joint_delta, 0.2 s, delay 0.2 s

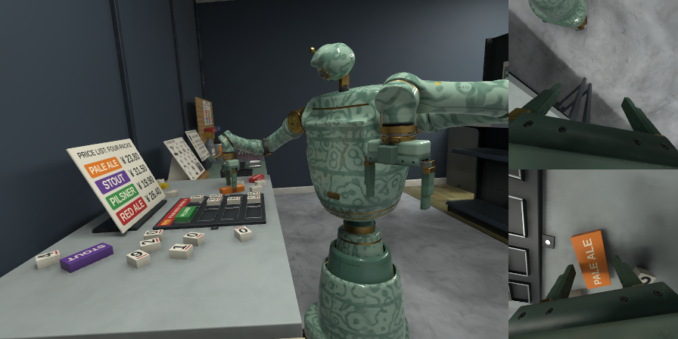R joints -3 63 17 122 119 -135 -100, 348 -447 887, -1 -1 -100, -14 -99 1, 68. L joints 116 80 -99 119 135 -116 78, 401 387 1003, 0 -1 -100, 0 100 -1, 110. Torso joints 284. Base. Camera 968 714 1188, -54 -83 -18, -83 55 -7

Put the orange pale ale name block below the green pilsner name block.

R501473489494466502483500 B500500500
